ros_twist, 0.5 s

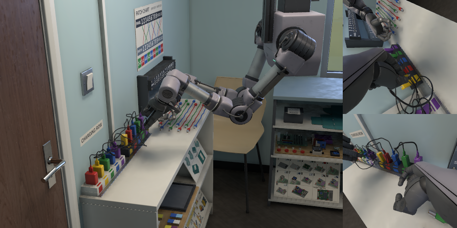R 549 -66 80, -13 74 -66, 99 4 -15, 9, tips 15 29 109, 22 63 109, 5 44 74, -11 40 66, -27 38 59. L 634 139 146, 64 9 -76, 15 96 24, 6, tips 22 -38 125, 21 -52 120, 5 -66 125, -11 -32 67, -26 -32 61. Base. Camera 561 1787 785, -2 -94 -34, -100 3 -3

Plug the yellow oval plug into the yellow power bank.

right_twist: {linear: {x: 0.006, y: 0.023, z: -0.003}, angular: {x: 0.00, y: 0.00, z: 0.02}}
right_gripper: {position: 0.010}
right_thumb: {thumb_x: 0.000, thumb_y: 0.000, thumb_z: 0.000}
right_index: {index_x: 0.000, index_y: 0.000, index_z: 0.000}
right_middle: {middle_x: 0.000, middle_y: 0.000, middle_z: 0.000}
right_ring: {ring_x: 0.000, ring_y: 0.000, ring_z: 0.000}
right_little: {little_x: 0.000, little_y: 0.000, little_z: 0.000}
left_twist: {linear: {x: 0.056, y: 0.023, z: -0.005}, angular: {x: 0.00, y: 0.00, z: 0.02}}
left_gripper: {position: 0.000}
left_thumb: {thumb_x: 0.000, thumb_y: 0.000, thumb_z: 0.000}
left_index: {index_x: 0.000, index_y: 0.000, index_z: 0.000}
left_middle: {middle_x: 0.000, middle_y: 0.000, middle_z: 0.000}
left_ring: {ring_x: 0.000, ring_y: 0.000, ring_z: 0.000}
left_little: {little_x: 0.000, little_y: 0.000, little_z: 0.000}
cmd_vel: {linear: {x: 0.000, y: -0.001}, angular: {z: 0.000}}
